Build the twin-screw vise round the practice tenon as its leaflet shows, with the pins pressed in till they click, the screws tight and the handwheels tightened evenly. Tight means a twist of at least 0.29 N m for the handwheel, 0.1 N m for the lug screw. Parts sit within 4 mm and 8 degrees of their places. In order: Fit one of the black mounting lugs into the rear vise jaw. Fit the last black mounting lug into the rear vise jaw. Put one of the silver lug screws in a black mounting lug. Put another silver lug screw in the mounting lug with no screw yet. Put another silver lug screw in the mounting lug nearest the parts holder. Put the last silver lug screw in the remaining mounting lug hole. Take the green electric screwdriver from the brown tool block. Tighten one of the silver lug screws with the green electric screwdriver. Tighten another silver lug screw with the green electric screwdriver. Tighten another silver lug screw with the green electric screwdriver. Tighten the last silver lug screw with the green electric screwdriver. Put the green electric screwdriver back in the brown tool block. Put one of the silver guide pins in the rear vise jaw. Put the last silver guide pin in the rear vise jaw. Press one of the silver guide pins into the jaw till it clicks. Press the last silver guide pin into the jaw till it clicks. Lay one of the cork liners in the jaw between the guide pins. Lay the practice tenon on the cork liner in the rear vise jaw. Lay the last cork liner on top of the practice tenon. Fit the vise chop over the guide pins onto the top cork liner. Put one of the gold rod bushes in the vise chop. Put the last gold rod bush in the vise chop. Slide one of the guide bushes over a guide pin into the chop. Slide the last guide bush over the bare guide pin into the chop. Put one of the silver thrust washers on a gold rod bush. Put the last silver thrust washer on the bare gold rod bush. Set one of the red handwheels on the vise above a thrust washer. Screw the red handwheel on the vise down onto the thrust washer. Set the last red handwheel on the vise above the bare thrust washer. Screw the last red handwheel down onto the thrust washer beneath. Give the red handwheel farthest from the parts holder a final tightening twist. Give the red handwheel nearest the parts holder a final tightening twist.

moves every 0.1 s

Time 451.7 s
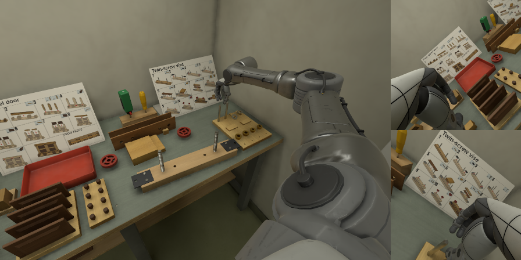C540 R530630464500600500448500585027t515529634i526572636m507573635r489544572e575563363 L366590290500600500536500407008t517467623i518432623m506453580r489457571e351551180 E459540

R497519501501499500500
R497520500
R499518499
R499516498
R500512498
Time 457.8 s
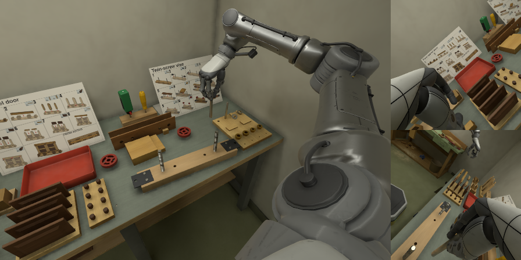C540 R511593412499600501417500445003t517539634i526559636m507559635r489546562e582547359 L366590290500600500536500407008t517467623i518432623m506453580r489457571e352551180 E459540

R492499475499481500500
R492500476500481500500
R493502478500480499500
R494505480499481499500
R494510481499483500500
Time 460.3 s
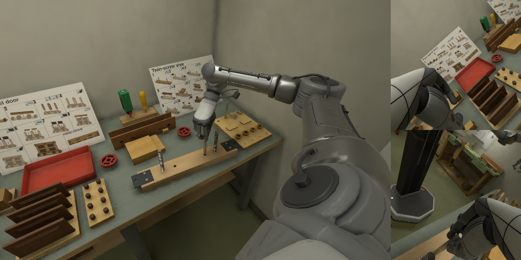C540 R506631397500600498446499416003t517539634i526559636m507559635r489546562e577566361 L366590290500600500536500407008t517467623i518432623m506453580r489457571e352551180 E459540

hold
hold
R499500499502500497500
R499502498504500495500
R499502498503500496500
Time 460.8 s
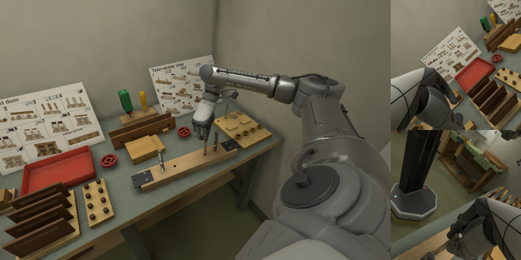C540 R506632397503600501446503416003t517539634i526559636m507559635r489546562e577566362 L366590290500600500536500407008t517467623i518432623m506453580r489457571e352551180 E459540

R500501498501500498500
R500501499
R500501499
R500501499
R500501498
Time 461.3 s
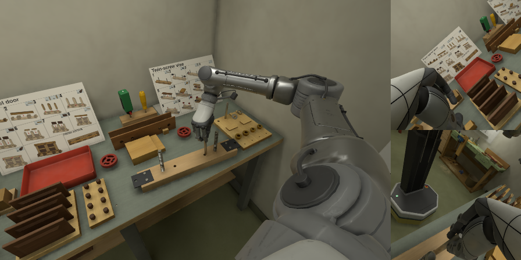C540 R506633397505600502446504416003t517539634i526559636m507559635r489546562e576566362 L366590290500600500536500407008t517467623i518432623m506453580r489457571e352551180 E459540

R500501498
R501502499
R501502499
R501503499
R500504499
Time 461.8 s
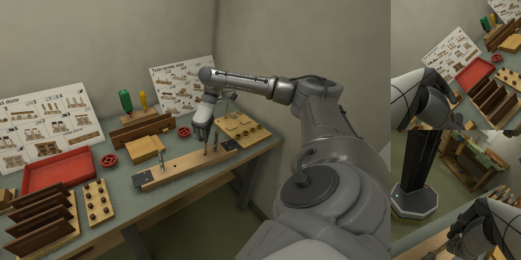C540 R506634397505600502446504416002t517539634i526558636m507558635r489546562e576567362 L366590290500600500536500407008t517467623i518432623m506453580r489457571e352551180 E459540

hold
R501504499
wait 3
R501499499
R501495499
R501492499
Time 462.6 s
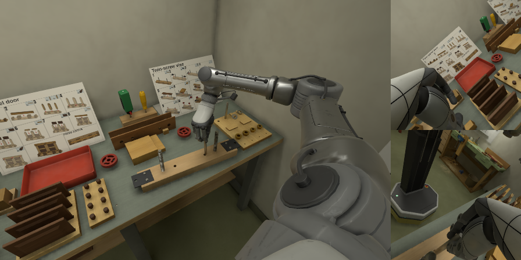C540 R506634397505600502446504416003t517539634i526558636m507558635r489546562e576567362 L366590290500600500536500407008t517467623i518432623m506453580r489457571e352551180 E459540

R501489498
R501488498
R500489498
hold
R500497499
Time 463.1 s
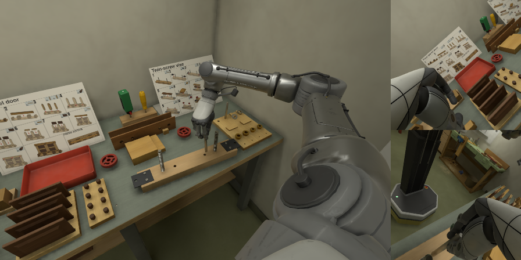C540 R506629397505600502446504416003t517539634i526558636m507558635r489546562e577565362 L366590290500600500536500407008t517467623i518432623m506453580r489457571e352551180 E459540

hold
hold
R501504499498500503500
R502509499497500505500
R502509499497500504500
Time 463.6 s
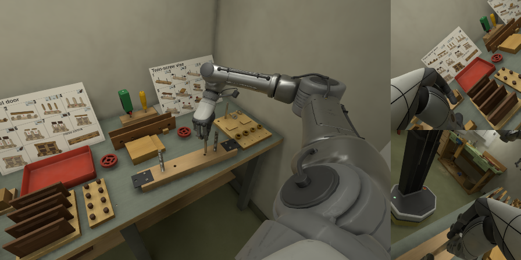C540 R506631397502600499446500416003t517539634i526558636m507558635r489546562e577566362 L366590290500600500536500407008t517467623i518432623m506453580r489457571e352551180 E459540

R501505499e498502500
R500501499
R500500499
R500500498
R500501498
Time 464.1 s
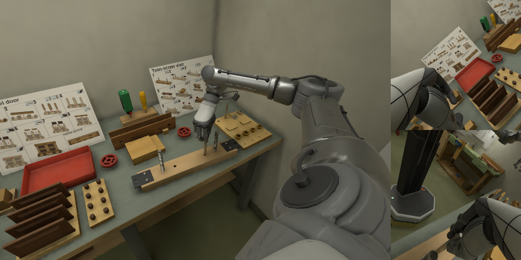C540 R506633397500600498446499416003t517539634i526558636m507558635r489546562e577567362 L366590290500600500536500407008t517467623i518432623m506453580r489457571e352551180 E459540

R500501499
R500501499
R500502499
hold
R501503499t500508498m499498499r500500499
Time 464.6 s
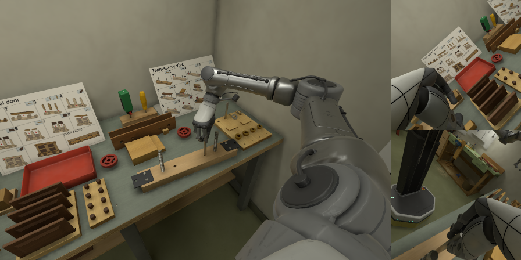C540 R506634397500600498446499416002t517539634i526558636m507558635r489546562e576567362 L366590290500600500536500407008t517467623i518432623m506453580r489457571e352551180 E459540

R501504499t500508498
Rt500507498
Rt500507498
Rt500507498
R501502499t500507498
Rt500507498
R501498499t500507498
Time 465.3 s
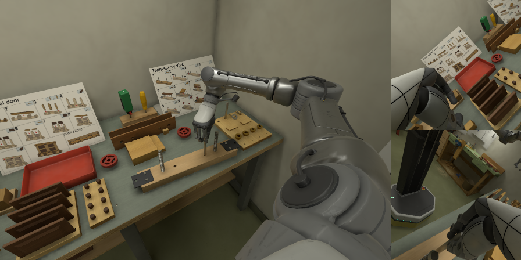C540 R506634397500600498446499416002t517540634i526558636m506558635r489546561e576568362 L366590290500600500536500407008t517467623i518432623m506453580r489457571e352551180 E459540

R501494499t500507498
R501491499t499507498
R500489499t499507498
R500489498t499507498
R500490498t499507498
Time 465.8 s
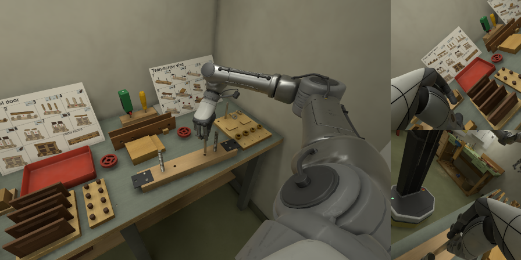C540 R506631397501600498446499416002t517540634i526558636m506559635r489546561e577566362 L366590290500600500536500407008t517467623i518432623m506453580r489457571e352551180 E459540

R501493499t499507498
Rt499507498
R500499499t499507498
Rt499507498
Rt499507498
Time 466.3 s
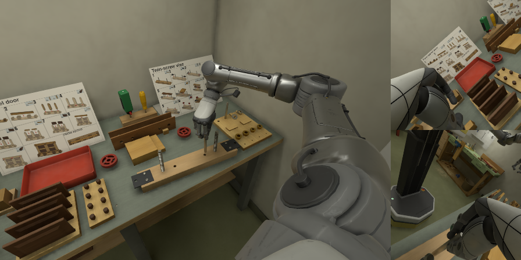C540 R506630397501600498446499416002t517540634i526558636m506559635r489546561e577565362 L366590290500600500536500407008t517467623i518432623m506453580r489457571e352551180 E459540

Rt499507498
Rt499507498
Rt499507498
Rt499507498
Rt499507498
Rt499507498
Rt498507498m500499500
R500502498501500500500t498507498
R499507498502500498500t498507497
R499509498502500497500t498507497m500498499
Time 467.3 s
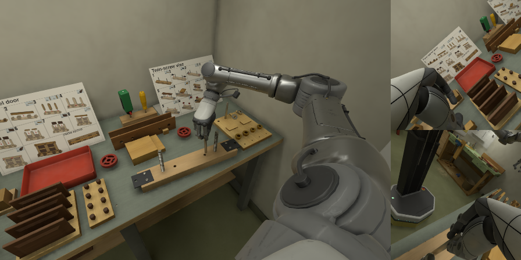C540 R506631397501600499446500416002t517540634i526558636m506559636r489546561e577566362 L366590290500600500536500407008t517467623i518432623m506453580r489457571e352551180 E459540

R500506499t498507497
R501502499t498507498
R501500499t498507498
R500500498t498507498
R500501498t498507498
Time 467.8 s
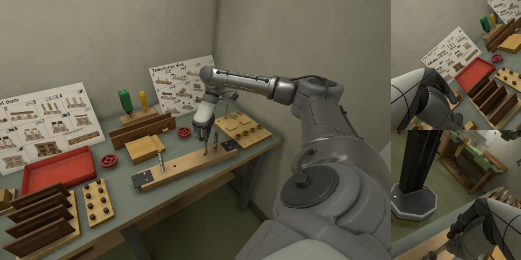C540 R506634397503600500446502416002t517540634i526558636m506559635r489546561e576567362 L366590290500600500536500407008t517467623i518432623m506453580r489457571e352551180 E459540

R500501499t498507498
R500501499t498507498
R500501499t498507498
R500502499t497507498
R501502499t497507498
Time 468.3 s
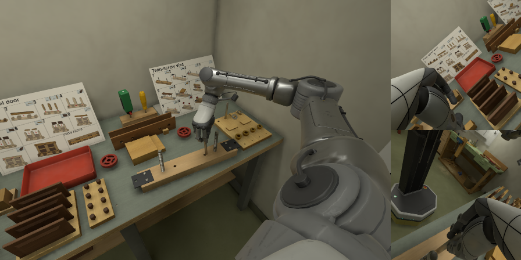C540 R506635397503600500446502416002t517540634i526558636m506559635r489546561e576568362 L366590290500600500536500407008t517467623i518432623m506453580r489457571e352551180 E459540

R501503499t497507498
Rt497507498
Rt497507498
Rt497507498
Rt497507498
Rt497507498
R501500499t497507498
R501497499t497507498
R501493499t497507498
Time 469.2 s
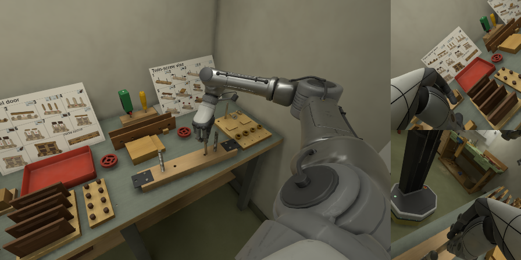C540 R506634397503600500446502416002t517540634i526558636m506559635r489546561e576567362 L366590290500600500536500407008t517467623i518432623m506453580r489457571e352551180 E459540

R500490499t497507498
R500488498t497507498
R500488498t497507498
R500491498t497507498
Rt497507498
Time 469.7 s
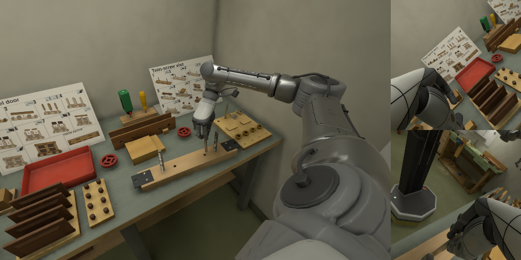C540 R506630397503600500446502416002t517540634i526558636m506559635r489546561e577565362 L366590290500600500536500407008t517467623i518432623m506453580r489457571e352551180 E459540

Rt497507498
Rt497507498
Rt497507498
R501501499t497507498
R501506499499500501500t497507498
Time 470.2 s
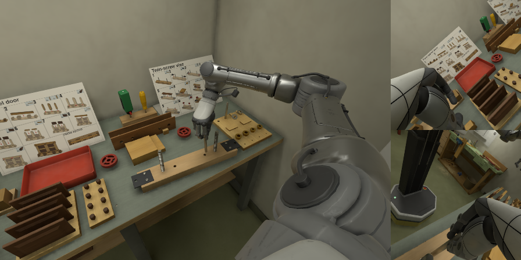C540 R506630397503600500446502416002t517540634i526558636m506559635r489546561e577565362 L366590290500600500536500407008t517467623i518432623m506453580r489457571e352551180 E459540

R501509499499500502500t497507497
R500507499t497507497
R500502499t497507497
R500500498t497507498
R501500498t497507498
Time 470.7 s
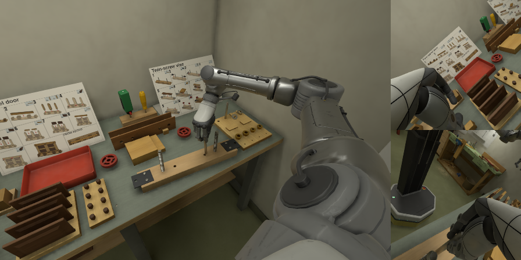C540 R506633397501600499446500416002t517540634i526558636m506559635r489546561e577567361 L366590290500600500536500407008t517467623i518432623m506453580r489457571e352551180 E459540

R501501499t497507498e496500502
R500501499t497507498e496499502
R500501499t497507498
R500501498t497507498
R500501499t497507498
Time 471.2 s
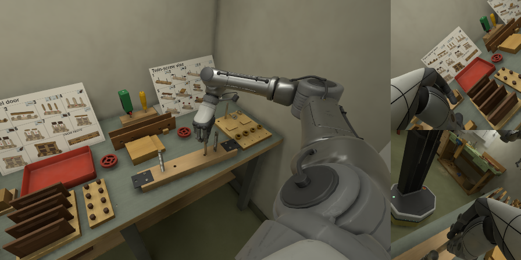C540 R506635397501600499446500416002t517540634i526558636m506559635r489546561e577567362 L366591290500600500536500407008t517467623i518432623m506453580r489457571e352551180 E459540

R500502499t497506498
Rt497506498
R501502499t497506498
Rt497506498
R501502499t497506498
Rt497507498
Rt497507498
R501500499t497506498
R501496499t497506498
R500493499t497506498
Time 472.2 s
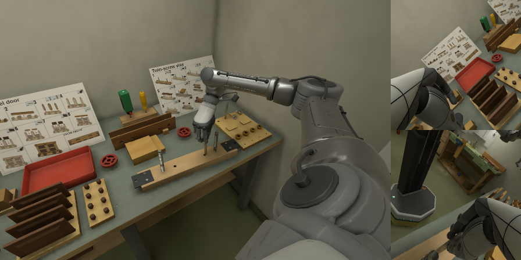C540 R506635397501600499446500416002t517540634i526558636m506559635r489546561e577567362 L366591290500600500536500407008t517467623i518432623m506453580r489457571e352551180 E459540

R500490499t497507498
R500488498t497507498
R501488498t497507498
R501491498t497507498
Rt497507498
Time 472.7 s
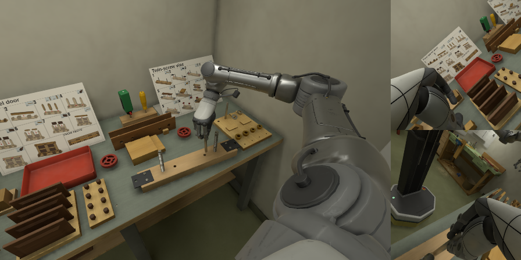C540 R506630397501600499446500416002t517540634i526558636m506559635r489546561e577565362 L366591290500600500536500407008t517467623i518432623m506453580r489457571e352551180 E459540

Rt497507498
Rt497507498
Rt497507498
R500502499500500499500t497506498
R499507498501500498500t497506498
